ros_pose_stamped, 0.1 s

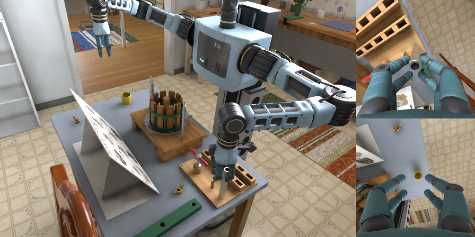R 452 -350 291, 0 0 -100, -26 -97 0, 38, tips 19 -27 131, 19 27 131, -19 26 131, -19 -26 131. L 370 383 120, 0 0 -100, 50 87 0, 17, tips 19 16 132, 19 -17 132, -19 -13 131, -19 13 131. Base. Camera 807 749 734, -47 -66 -59, -83 56 4
right_pose: {position: {x: 0.4524, y: -0.3497, z: 0.2914}, orientation: {x: -0.991, y: 0.131, z: -0.002, w: 0.001}}
right_gripper: {position: 0.0377}
right_thumb: {thumb_x: 0.0187, thumb_y: -0.0272, thumb_z: 0.1315}
right_index: {index_x: 0.0186, index_y: 0.0267, index_z: 0.1313}
right_middle: {middle_x: -0.0186, middle_y: 0.0264, middle_z: 0.1314}
right_ring: {ring_x: -0.0186, ring_y: -0.0262, ring_z: 0.1312}
left_pose: {position: {x: 0.3703, y: 0.3829, z: 0.1199}, orientation: {x: 0.259, y: 0.966, z: -0.001, w: 0.001}}
left_gripper: {position: 0.0167}
left_thumb: {thumb_x: 0.0189, thumb_y: 0.0159, thumb_z: 0.1318}
left_index: {index_x: 0.0186, index_y: -0.0171, index_z: 0.1320}
left_middle: {middle_x: -0.0186, middle_y: -0.0134, middle_z: 0.1307}
left_ring: {ring_x: -0.0186, ring_y: 0.0132, ring_z: 0.1308}
base: {forward: 0.0000, left: 0.0000, turn_left: 0.000}

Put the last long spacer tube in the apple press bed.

right_pose: {position: {x: 0.4523, y: -0.3494, z: 0.2915}, orientation: {x: -0.991, y: 0.131, z: -0.002, w: 0.001}}
right_gripper: {position: 0.0373}
right_thumb: {thumb_x: 0.0187, thumb_y: -0.0270, thumb_z: 0.1315}
right_index: {index_x: 0.0186, index_y: 0.0264, index_z: 0.1312}
right_middle: {middle_x: -0.0186, middle_y: 0.0263, middle_z: 0.1315}
right_ring: {ring_x: -0.0186, ring_y: -0.0265, ring_z: 0.1312}
left_pose: {position: {x: 0.3703, y: 0.3830, z: 0.1196}, orientation: {x: 0.259, y: 0.966, z: -0.001, w: 0.001}}
left_gripper: {position: 0.0000}
left_thumb: {thumb_x: 0.0189, thumb_y: -0.0021, thumb_z: 0.1228}
left_index: {index_x: 0.0186, index_y: 0.0109, index_z: 0.1170}
left_middle: {middle_x: -0.0186, middle_y: 0.0096, middle_z: 0.1177}
left_ring: {ring_x: -0.0186, ring_y: -0.0098, ring_z: 0.1178}
base: {forward: 0.0001, left: -0.0001, turn_left: 0.000}
